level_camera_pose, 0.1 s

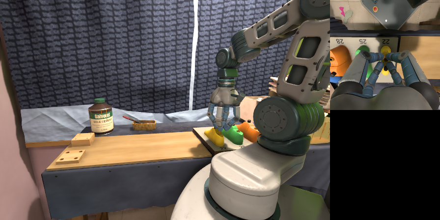R 235 217 584, 0 100 0, -82 0 58, 17, tips 0 -18 158, 17 0 158, 0 18 158, -18 0 157. Base. Camera 324, 0 25 97, 100 -1 0
R559554396500600500418500558017t500500500i500500500m500500500r500500500 B500500500

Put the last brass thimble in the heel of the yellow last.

R558554396500600500418500558007t500506500i494500500m500494500r505500500
